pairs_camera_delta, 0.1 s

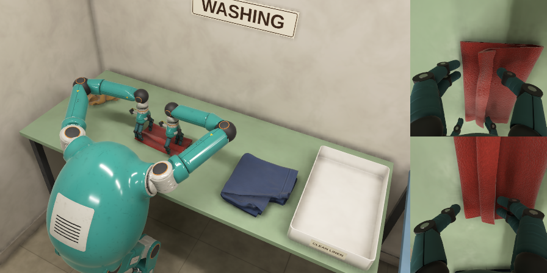R -160 52 1841, -3 75 66, 51 -56 66, 66, tips 0 -42 145, 12 41 147, -12 41 147. L -315 -18 1910, -3 76 65, 52 -55 66, 66, tips 0 42 146, 12 -41 146, -12 -41 147. Base. Camera 1297, 3 -75 -66

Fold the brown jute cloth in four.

R: position x=-11 y=+15 z=-18 rotation rx=+0.0 ry=+0.0 rz=+0.1 grip=+1 thumb thumb_x=+0 thumb_y=+0 thumb_z=+0 index index_x=+0 index_y=+0 index_z=+0 middle middle_x=+0 middle_y=+0 middle_z=+0 | L: position x=-13 y=+13 z=-17 grip=+1 thumb thumb_x=+0 thumb_y=+1 thumb_z=+0 index index_x=+0 index_y=+0 index_z=+1 middle middle_x=+0 middle_y=-1 middle_z=+0 | base forward=+0 left=+0 turn_left=+0.0
